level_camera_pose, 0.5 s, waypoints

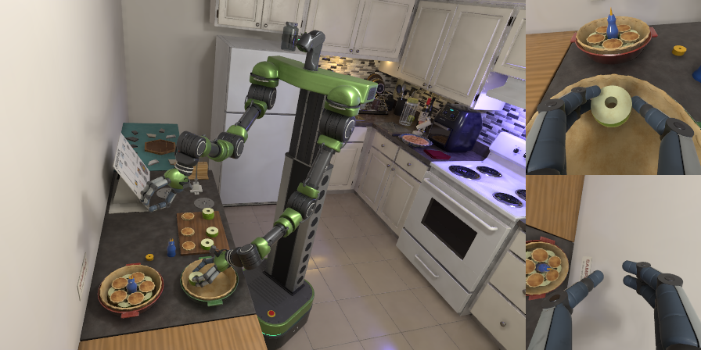R -284 635 902, -60 48 -64, -37 -87 -31, 26, tips 0 -22 145, 12 21 147, -12 21 146. L -132 999 968, -80 54 -28, -23 15 96, 46, tips 0 32 145, 12 -26 146, -12 -36 147. Camera 1916, 6 47 88, 99 -13 0
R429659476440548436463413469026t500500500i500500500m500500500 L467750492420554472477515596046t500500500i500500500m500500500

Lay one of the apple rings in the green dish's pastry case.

R429659476440548436463413469027t500499500i500501500 L467756491420554472477515596048t500502500i500498500m500498500
